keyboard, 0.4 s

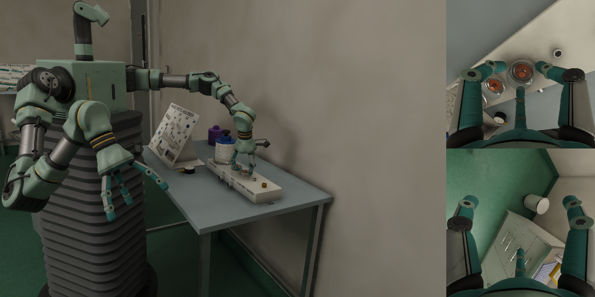R -207 358 694, 49 85 -19, 44 -44 -78, 142, tips 0 -82 147, 71 41 147, -71 41 147. L 122 463 1243, 10 98 17, 42 11 -90, 57, tips 0 37 146, 31 -18 146, -31 -18 147. Base. Camera 547, 1 29 96, 100 -5 0

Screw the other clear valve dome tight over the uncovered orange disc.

L> k5 q43 l7
